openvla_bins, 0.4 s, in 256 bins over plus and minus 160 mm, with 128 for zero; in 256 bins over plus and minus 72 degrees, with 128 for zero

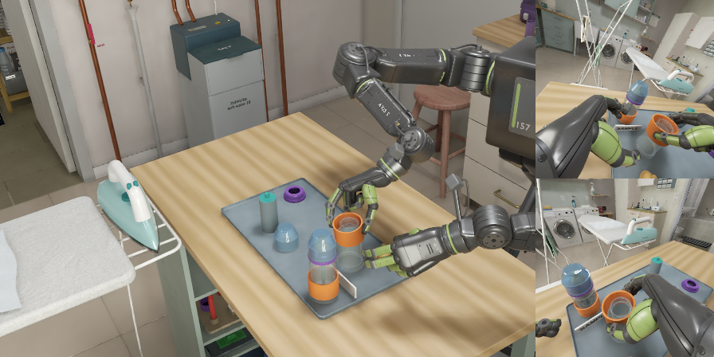R 176 100 1387, -19 98 1, -92 -18 36, 56, tips 23 11 124, 24 82 126, 7 80 124, -10 43 56, -22 42 51. L 235 141 1301, -44 14 89, 81 -37 46, 69, tips 15 -5 124, 23 -89 126, 6 -89 125, -9 -40 66, -22 -39 59. Base. Camera 1774, -8 -84 -54

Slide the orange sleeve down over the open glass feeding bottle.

130 130 132 128 126 131 108 128 128 128 128 128 128 128 128 128 128 128 128 128 128 128 128 128 128 128 128 128 182 128 128 128 128 128 128 128 128 128 128 128 128 128 128 128 128 128 128
